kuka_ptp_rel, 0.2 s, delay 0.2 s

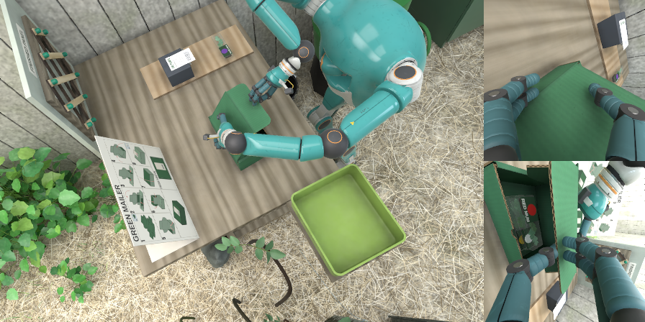R joints 148 47 -101 134 -121 88 -56, 485 -37 210, 85 -3 -52, 52 -1 86, 0, tips 0 -11 145, 12 5 145, -12 5 145. L joints 111 36 -75 53 -51 64 -88, 637 -64 119, -2 -71 -71, -50 -61 62, 72, tips 0 45 146, 12 -43 147, -12 -46 147. Torso joints 412. Base. Camera 789 568 1254, -12 -38 -92, -84 53 -11

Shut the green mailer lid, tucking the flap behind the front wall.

R: PTP_REL {A1 -1.46, A2 -0.55, A3 -0.19, A4 0.22, A5 1.06, A6 -1.36, A7 0.56}
R: SET_thumb({thumb_x 0.0, thumb_y -4.3, thumb_z 2.5})
R: SET_index({index_x 0.0, index_y 3.1, index_z 1.8})
R: SET_middle({middle_x 0.0, middle_y 3.6, middle_z 1.9})
L: PTP_REL {A1 -0.62, A2 0.26, A3 0.33, A4 0.66, A5 -0.16, A6 -0.43, A7 -1.45}
L: GRIP(67.8)
